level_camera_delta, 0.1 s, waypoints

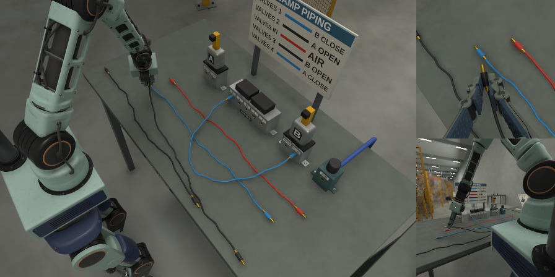R -237 905 938, -8 91 41, 98 0 18, 12. Base. Camera 1008, 0 81 59, 100 0 0

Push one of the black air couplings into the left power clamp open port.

R542481517500535500488 B500500500
